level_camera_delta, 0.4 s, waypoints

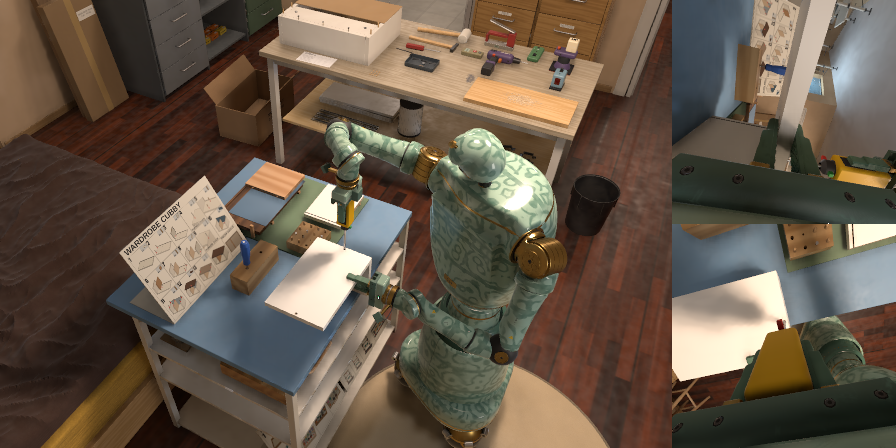R 29 1232 1342, -3 100 0, 48 1 88, 42. L 45 1394 1214, -89 0 46, 1 -100 2, 16. Base. Camera 1562, 0 69 72, 100 0 0

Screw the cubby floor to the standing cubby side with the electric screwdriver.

R499515499500502500460 L500498500501500501484 B500500500
